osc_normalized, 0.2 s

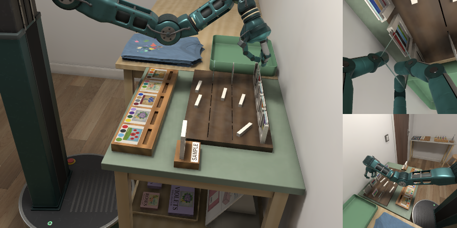R 723 -35 152, 30 10 -95, -35 94 -1, 20, tips 0 -27 152, 0 0 146, -24 14 153. Base. Camera 376 -1119 649, 4 83 -56, 100 -2 3

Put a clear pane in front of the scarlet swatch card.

[0.036, -0.019, -0.024, 0.000, 0.000, 0.000, 0.70, 0.000, 0.000, 0.000, 0.000, 0.000, 0.000, 0.000, 0.000, 0.000, 0.000, 0.000, 0.000]
